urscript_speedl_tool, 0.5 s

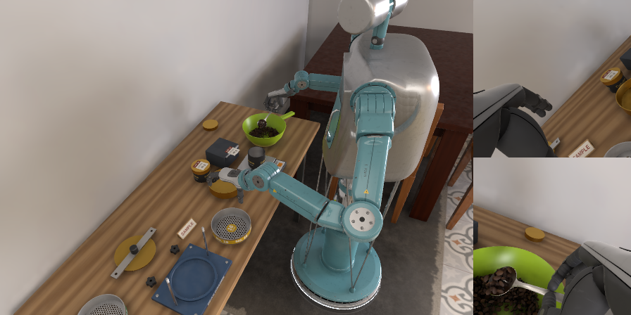R 115 949 1435, -26 93 -25, -78 -5 62, 0, tips 17 35 107, 19 53 107, 6 45 65. L -83 828 793, -25 95 16, 80 30 -52, 96, tips 15 12 123, 21 -106 124, 4 -106 125. Base. Camera 1076, -4 65 76, 100 6 0

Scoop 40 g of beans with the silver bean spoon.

speedl(in_tool([-0.004, 0.001, -0.007, -0.01, 0.04, 0.00]), a=5) # right
rq_move(254) # right
set_thumb([0.000, 0.002, 0.000]) # right
set_index([0.000, 0.000, 0.000]) # right
set_middle([0.000, 0.000, 0.000]) # right
speedl(in_tool([0.000, 0.000, 0.000, 0.00, 0.00, 0.00]), a=5) # left
rq_move(0) # left
set_thumb([0.000, 0.000, 0.000]) # left
set_index([0.000, 0.000, 0.000]) # left
set_middle([0.000, 0.000, 0.000]) # left
set_base([0.000, 0.000, 0.000])
